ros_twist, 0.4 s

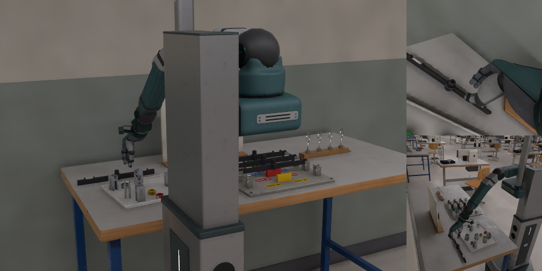R -94 704 61, -11 -1 -99, -4 100 0, 26, tips 15 26 124, 21 67 125, 4 67 126. Base. Camera -560 -1083 593, 39 89 -23, 92 -40 -1

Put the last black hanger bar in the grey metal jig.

twist: {linear: {x: 0.000, y: 0.000, z: 0.000}, angular: {x: 0.00, y: 0.00, z: 0.00}}
gripper: {position: 0.025}
thumb: {thumb_x: 0.000, thumb_y: 0.000, thumb_z: 0.000}
index: {index_x: 0.000, index_y: 0.000, index_z: 0.000}
middle: {middle_x: 0.000, middle_y: 0.000, middle_z: 0.000}
cmd_vel: {linear: {x: -0.036, y: 0.000}, angular: {z: -0.002}}
